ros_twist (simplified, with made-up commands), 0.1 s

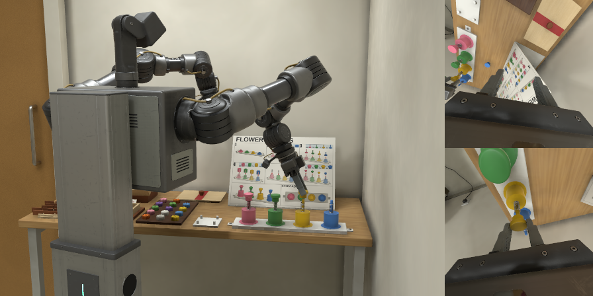R 501 -388 137, 9 -43 -90, 98 21 0, 32. L 657 3 302, 11 -22 -97, 88 47 0, 63. Base. Camera -1122 -854 574, 89 42 -17, 43 -90 -1

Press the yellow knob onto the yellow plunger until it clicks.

right_twist: {linear: {x: -0.001, y: -0.003, z: -0.030}, angular: {x: 0.00, y: 0.00, z: 0.00}}
right_gripper: {position: 0.020}
left_twist: {linear: {x: 0.000, y: 0.000, z: 0.000}, angular: {x: 0.00, y: 0.00, z: 0.00}}
left_gripper: {position: 0.063}
cmd_vel: {linear: {x: 0.000, y: 0.000}, angular: {z: 0.00}}
